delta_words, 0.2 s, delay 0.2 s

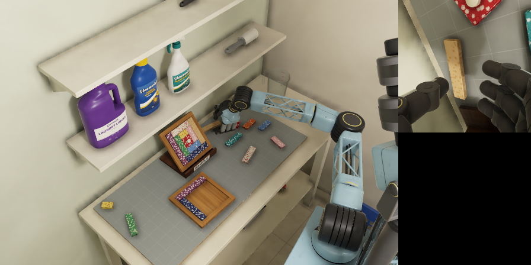R 64 1404 1459, -36 87 33, 34 46 -82, 42, tips 0 -34 176, 30 32 178, 0 31 178, -30 31 178. Base. Camera 1494, -2 71 70, 100 3 0

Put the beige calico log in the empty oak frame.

R left 37 down 17 away 46 tipaway 3 ccw 5 tipright 2 open 1t500500500i500500500m500500500r500500500 B500500500
